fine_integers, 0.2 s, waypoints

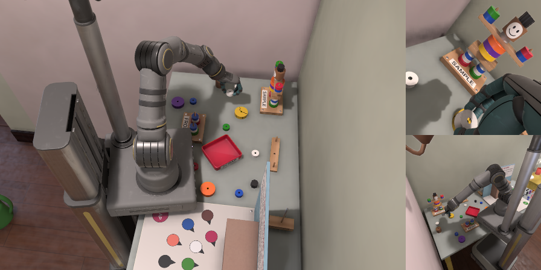R 339 356 850, 0 0 -100, 99 -16 0, 23, tips 13 20 104, 17 56 105, 3 56 105. Base. Camera 163 -596 1961, 4 56 -83, 100 -8 -1
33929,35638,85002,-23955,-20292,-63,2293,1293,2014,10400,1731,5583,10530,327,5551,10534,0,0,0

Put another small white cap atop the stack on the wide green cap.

28680,31319,86256,-24995,-19018,129,772,1297,2523,10302,1708,5324,10481,348,5367,10469,-12,0,-1
